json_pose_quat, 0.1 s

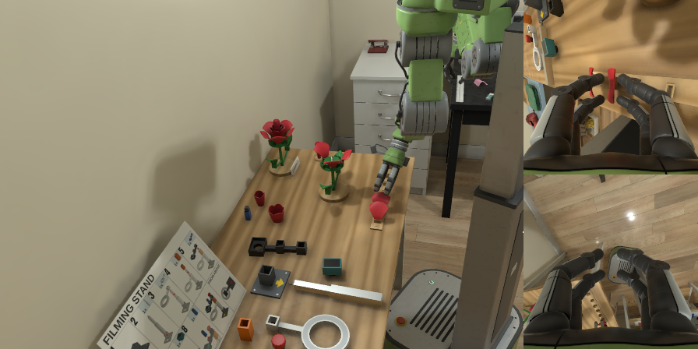R 282 -497 262, 0 0 -100, -99 -17 0, 18, tips 18 -17 147, 18 17 147, -18 17 147, -18 -17 147. L 263 81 78, 0 64 -76, 32 -73 -61, 18, tips 18 17 147, 18 -17 147, -18 -17 146, -18 17 147. Base. Camera -434 1219 1094, 63 -54 -56, -71 -69 -14
{"right": {"position": [0.282, -0.497, 0.262], "rotation": [0.002, 0.765, -0.644, -0.001], "gripper": 0.018, "thumb": [0.018, -0.017, 0.147], "index": [0.018, 0.017, 0.147], "middle": [-0.018, 0.017, 0.147], "ring": [-0.018, -0.017, 0.147]}, "left": {"position": [0.263, 0.081, 0.078], "rotation": [0.338, -0.927, -0.151, -0.057], "gripper": 0.018, "thumb": [0.018, 0.017, 0.147], "index": [0.018, -0.017, 0.147], "middle": [-0.018, -0.017, 0.146], "ring": [-0.018, 0.017, 0.147]}, "base": [0.000, 0.000, 0.000]}

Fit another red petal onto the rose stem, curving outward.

{"right": {"rotation": [0.002, 0.765, -0.644, 0.000], "middle": [-0.018, 0.017, 0.146]}, "left": {"position": [0.257, 0.096, 0.063], "thumb": [0.018, 0.017, 0.146], "index": [0.018, -0.017, 0.146], "middle": [-0.018, -0.016, 0.146]}}
